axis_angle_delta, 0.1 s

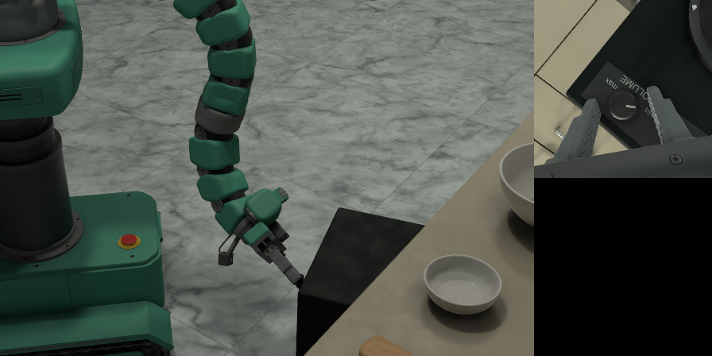R 511 -301 302, 51 -77 -37, 31 57 -76, 50. Camera 251 -1551 1445, 13 81 -58, 99 -16 0

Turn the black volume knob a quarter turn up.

position: 0.2 -0.1 0.0; rotation: 0.09 0.58 0.81 0.1
